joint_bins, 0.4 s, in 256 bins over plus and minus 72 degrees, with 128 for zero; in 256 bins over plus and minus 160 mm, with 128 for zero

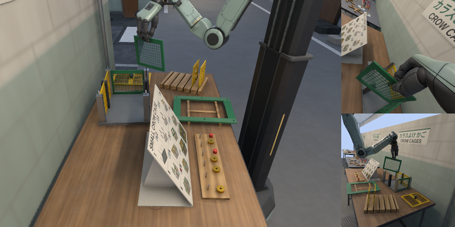R joints 46 17 115 39 -111 -59, 496 -245 384, 9 -8 -99, 84 54 3, 0, tips 20 46 148, 31 65 150, 7 65 149, -13 51 67. Torso joints 835. Base. Camera 722 952 737, -24 -80 -55, -96 27 3

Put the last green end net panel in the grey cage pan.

106 139 107 134 128 107 0 128 128 128 128 128 128 128 128 128 128 128 128 128 128 128 128
